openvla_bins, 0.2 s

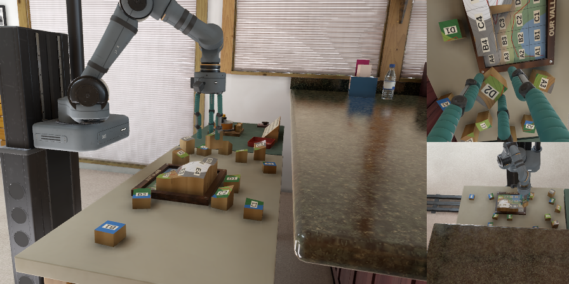R -14 -27 1063, -2 97 23, -94 6 -34, 52. Base. Camera 361, 4 -97 -23

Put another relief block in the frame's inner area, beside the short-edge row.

91 119 94 126 169 138 25 128 128 128
